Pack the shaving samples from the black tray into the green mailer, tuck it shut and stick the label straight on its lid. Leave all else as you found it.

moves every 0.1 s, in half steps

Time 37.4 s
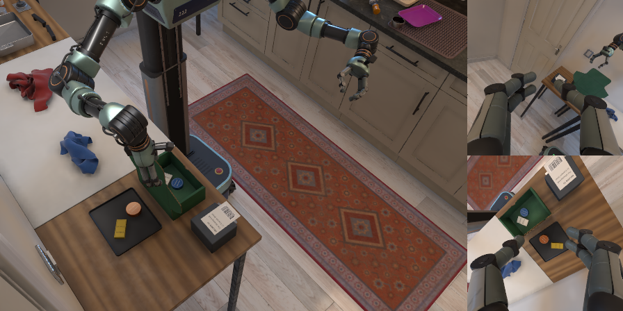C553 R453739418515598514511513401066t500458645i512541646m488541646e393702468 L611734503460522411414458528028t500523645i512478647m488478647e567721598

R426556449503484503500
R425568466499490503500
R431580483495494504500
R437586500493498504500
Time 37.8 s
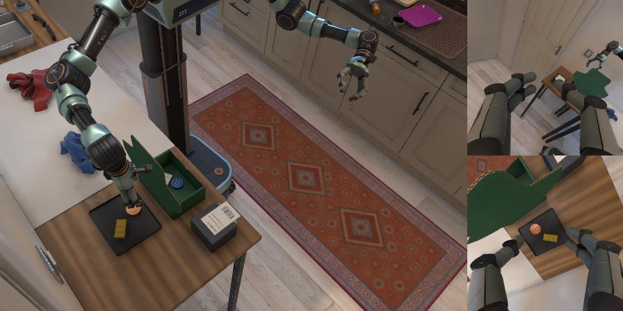C553 R438755411512598515518513402066t500458645i512541646m488541646e390701470 L611734503460522411414458528028t500523645i512478647m488478647e567721598

R446592514492500503500
R458592525492502501500
R463594535490504501500
R472592543490504501500
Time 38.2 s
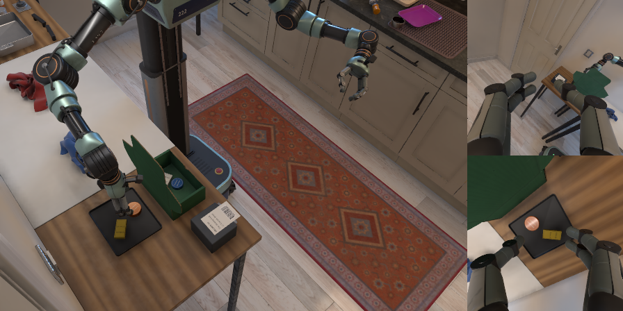C553 R429776416511599509516507401066t500458645i512541646m488541646e381700476 L611734503460522411414458528028t500523645i512478647m488478647e567721598

R479594549492502501500
R488592553492502501500
R494588552492504503500
R499580549494502502500
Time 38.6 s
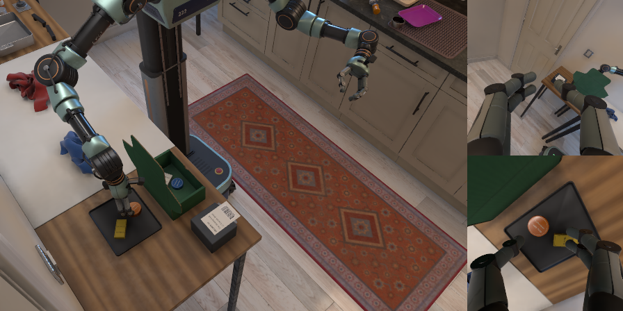C553 R426796427511599503514502401066t500458645i512541646m488541646e377707484 L611734503460522411414458528028t500523645i512478647m488478647e567721598

R501560535496500501500
R501534521498500501500
hold
R499498503
hold
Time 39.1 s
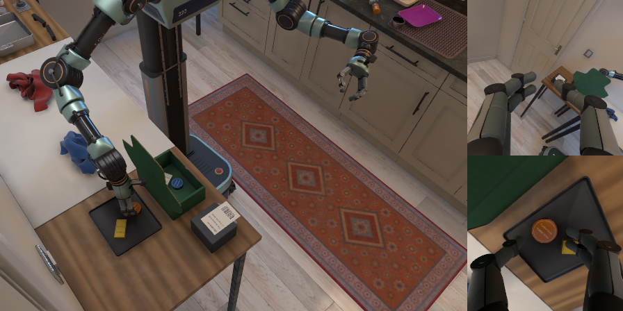C553 R426803430510599502514501401066t500458645i512541646m488541646e378713489 L611734503460522411414458528028t500523645i512478647m488478647e567721598

hold
hold
R501496504
hold
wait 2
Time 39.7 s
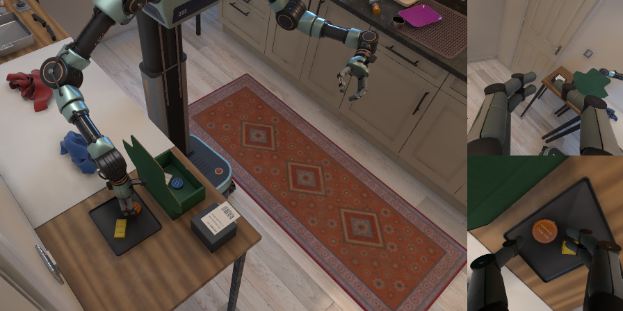C553 R427803430510599502514501401066t500458645i512541646m488541646e378713489 L611734503460522411414458528028t500523645i512478647m488478647e567721598

R499522504498500501500
R499544504
R501550504
R501542502
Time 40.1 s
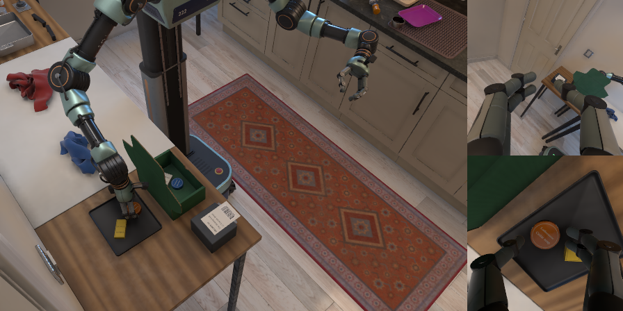C553 R427810430510599501514500401066t500458645i512541646m488541646e383719492 L611734503460522411414458528028t500523645i512478647m488478647e567721598

R499524503
R499506503
R499498503
Rt500504500i500496500m500496500
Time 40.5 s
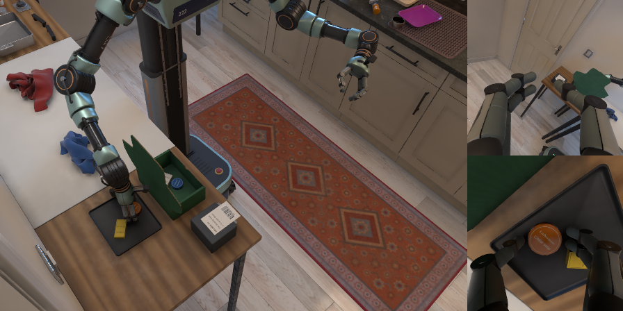C553 R427814430510599501514500401066t500458645i512541646m488541646e385722492 L611734503460522411414458528028t500523645i512478647m488478647e567721598

Rt500512500i500488500m500488500
Rt500512500i500488500m500488500
Rt500501500i500499500m500499500
Rt500503500i500498500m500498500
Rt500507498i500496499m500495499
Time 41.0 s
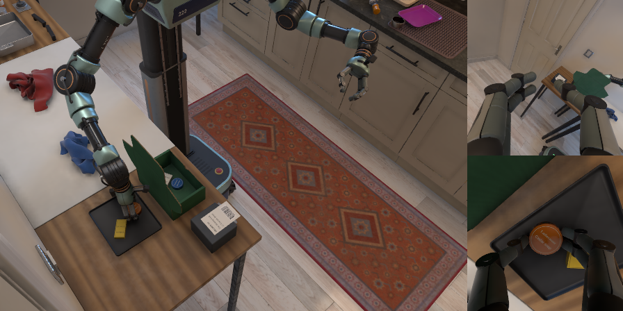C553 R427814430510599501514500401051t500466646i512534647m488533647e385722492 L611734503460522411414458528028t500523645i512478647m488478647e567721598

Rt500510498i500493499m500492499
Ri500493499
Ri500492499m500492499
Rt500509499
Ri500493499
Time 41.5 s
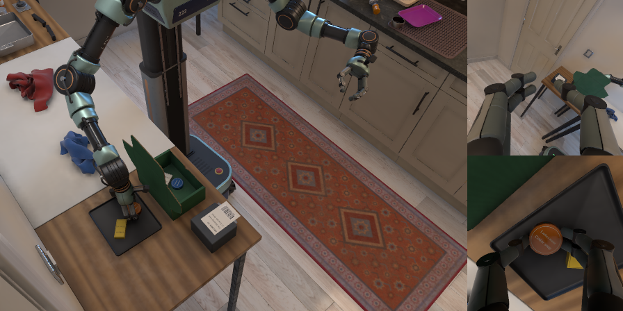C553 R427814430510599501514500401047t500468645i512532646m488532647e385722492 L611734503460522411414458528028t500523645i512478647m488478647e567721598

R499494503
R501472502499500498500
R499446498501502497500
R499422484505510496500
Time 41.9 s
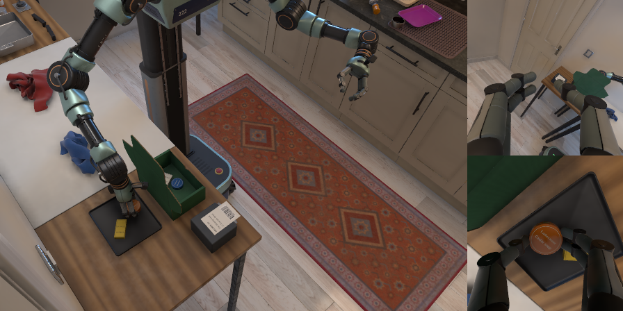C553 R427806430511599502512501401047t500468646i512532646m488532647e381718491 L611734503460522411414458528028t500523645i512478647m488478647e567721598

R500410468508518493500
R509412453510524492500
R518416441508528493500
R531424435506530494500
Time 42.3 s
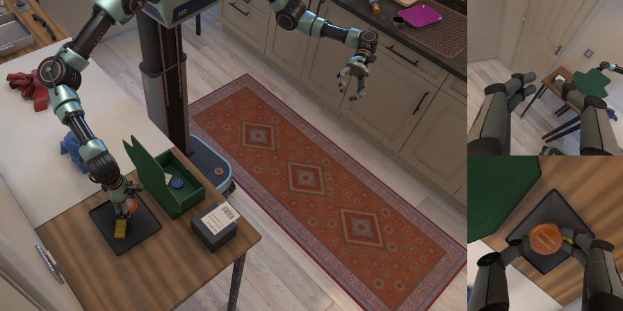C553 R430788418517598505493507400047t500468646i512532646m488532647e380707482 L611734503460522411414458528028t500523645i512478647m488478647e567721598

R541432434503532495500
R553440438499532498500
R563444441498532501500
R570450445497532503500
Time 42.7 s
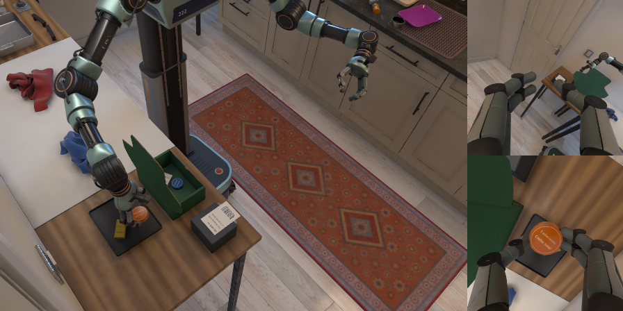C553 R442775404519598501470507405047t500468646i512532646m488532647e392711475 L611733503460522411414458528028t500523645i512478647m488478647e567721598

R578456449496532506500
R585462457494530508500
R592464465494530508500
R597468474495530510500
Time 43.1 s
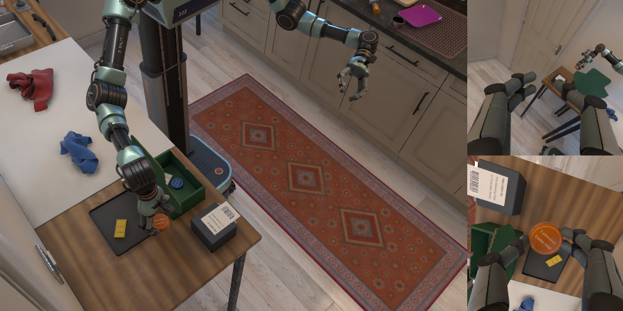C553 R458769395514599496451503413047t500468646i512532646m488532647e415716469 L611734503460522411414458528028t500523645i512478647m488478647e567721598

R600474483495530510500
R600480496496532512500
R602484508496534512500
R591492526496534512500
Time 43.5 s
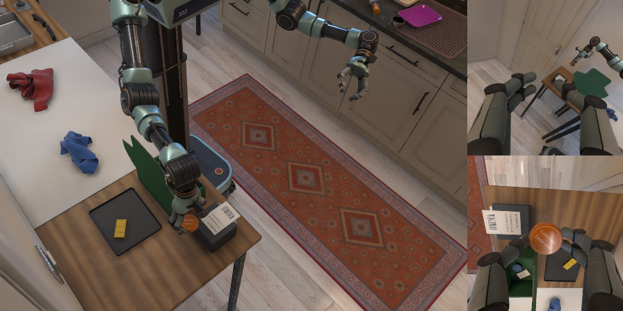C553 R483765393503600491429495430047t500468646i512532646m488532647e440714468 L611734503460522411414458528028t500523645i512478647m488478647e567721598

R580502545497534509500
R558512567500534506500
R532522584499534503500
R501530590500532500500
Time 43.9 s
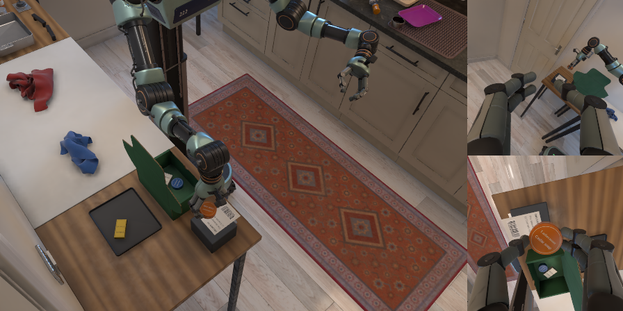C553 R494767406496599490415491448047t500468646i512532646m488532647e449721476 L611734503460522411414458528028t500523645i512478647m488478647e567721599

R479534594501530497500
R461536591501526496500
R448538583501522496500
R439538577500520494500
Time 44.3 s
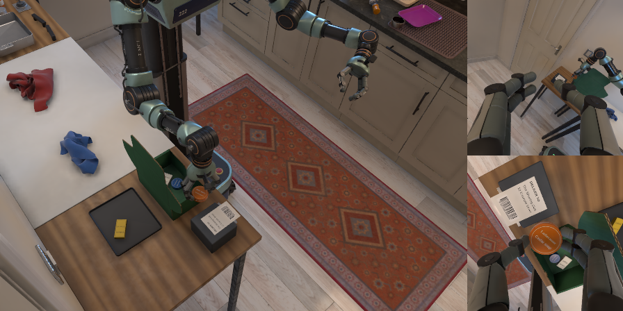C553 R485777427497599490406494468047t500468646i512532646m488532647e436734488 L611734503460522411414458529028t500523645i512478647m488478647e567721599

R434538575500518494500
R430538570500516494500
R429540564500514494500
R436538553501512496500
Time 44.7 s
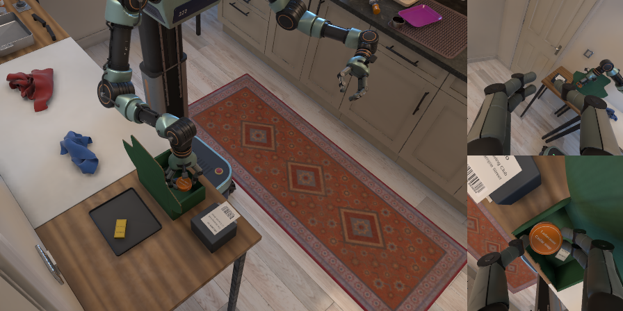C553 R472784440500599490403498478047t500468646i512532646m488532647e413738499 L611734503460522411414458529028t500523645i512478647m488478647e567721598

R452530539501508496500
R473518522
hold
hold
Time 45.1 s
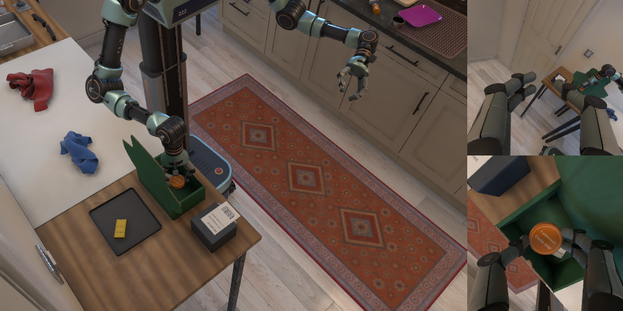C553 R466789445502599490402500481047t500468646i512532646m488532647e403737502 L611734503460522411414458528028t500523645i512478647m488478647e567721598

hold
hold
hold
R496498501
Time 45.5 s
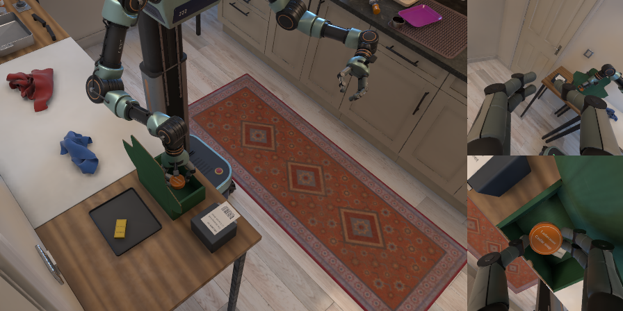C553 R466789445502599490402500481047t500468646i512532646m488532647e403737502 L611734503460522411414458528028t500523645i512478647m488478647e567721598

R496500501
hold
hold
hold
hold
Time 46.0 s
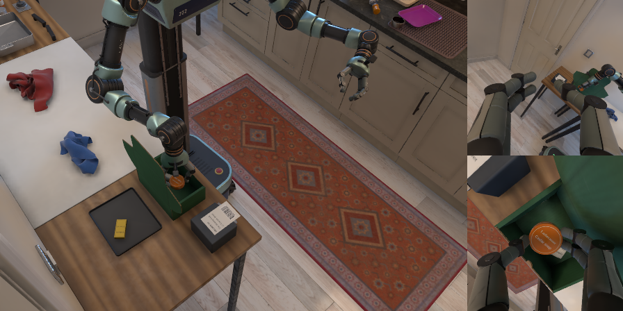C553 R466789445502599490402500481047t500468646i512532646m488532647e403737502 L611734503460522411414458528028t500523645i512478647m488478647e567721598

R499522503
R499548503
R499564503
R500570500
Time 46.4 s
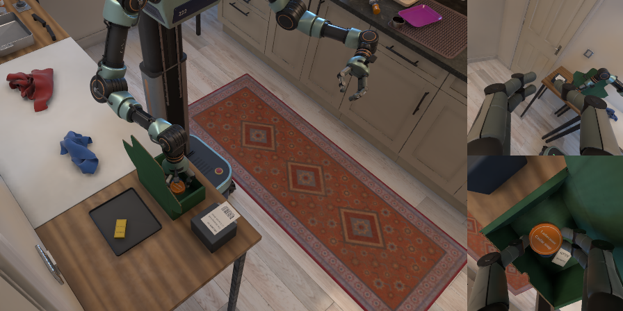C553 R466800445501600490402500481047t500468646i512532646m488532647e406739505 L611734503460522411414458528028t500523645i512478647m488478647e567721598

R500568500
R499560503
R499546503
R499532503t500507498i500495499m500495499
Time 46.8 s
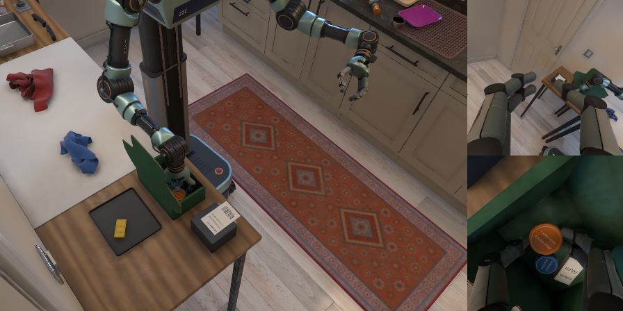C553 R466812445501599490402500481047t500468646i512532646m488532647e410742508 L611734503460522411414458528028t500523645i512478647m488478647e567721598

R499516503t500502500i500498500m500498500
Rt500499500i500501500m500501500
R498498501t500498500i500502500m500502500
Rt500497500i500503500m500503500
Rt500496500i500504500m500504500
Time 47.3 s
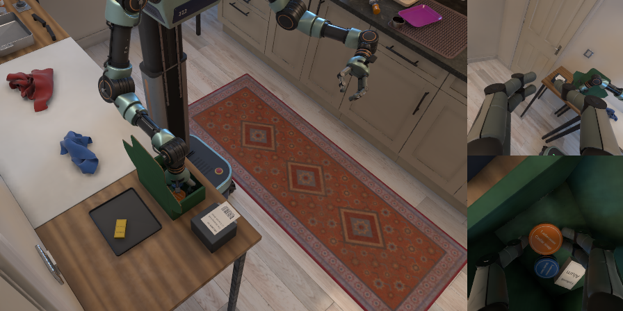C553 R466814445502599490402500481052t500465646i512534647m488534647e411742508 L611734503460522411414458528028t500523645i512478647m488478647e567721598

Rt500495500i500504500m500504500
hold
Rt500498500
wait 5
R500498500
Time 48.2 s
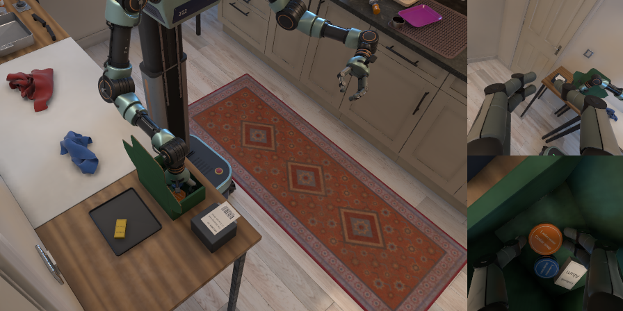C553 R466814445502599490402500481060t500461646i512537647m488537647e411742508 L611734503460522411414458528028t500523645i512478647m488478647e567721598

hold
hold
hold
R499466503
R499432503
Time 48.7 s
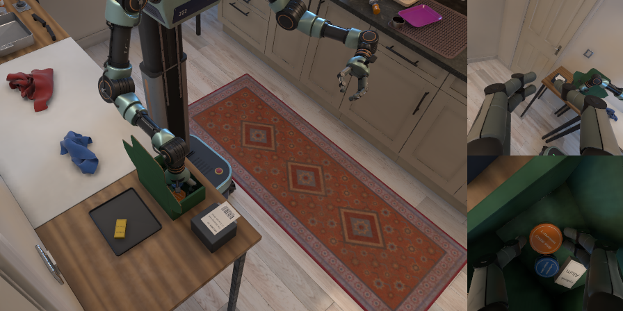C553 R466813445501599490402500481060t500461646i512537647m488537647e410742508 L611734503460522411414458528028t500523645i512478647m488478647e567721598

R498408501
R500398500t500496500i500504500m500504500
R510396492497498499500t500490500i500511500m500511500
R521400482494496500500i500510500m500510500
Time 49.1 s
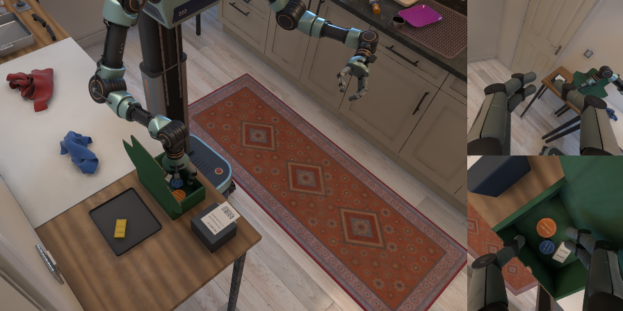C553 R467790444502599489402500481067t500457646i512541647m488541647e405738502 L611733503460522411414458529028t500523645i512478647m488478647e567721598

R539412470490492501500
R551420456487486500500
R554424448487480498500
R550426441486478496500
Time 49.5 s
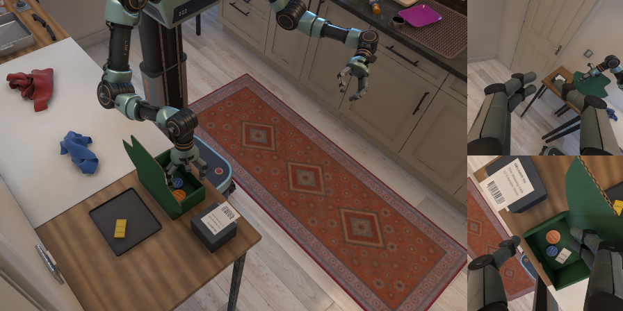C553 R477773435504598480404498471080t500451646i512548647m488548647e415737495 L611734503460522411414458528028t500523645i512478647m488478647e567721598

R543426433488474496500
R532432430491470497500
R516440427492466496500
R501446426495462497500
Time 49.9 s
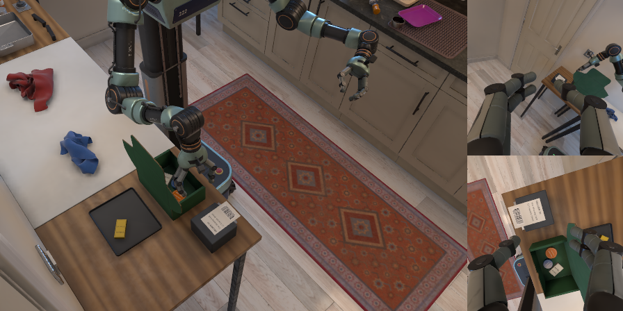C553 R485758420512596475413498451080t500451646i512548647m488548647e423731484 L611734503460522411414458528028t500523645i512478647m488478647e567721598

R477460430500462500500
R458476438503464503500
R439492443506464506500
R422508450509466509500
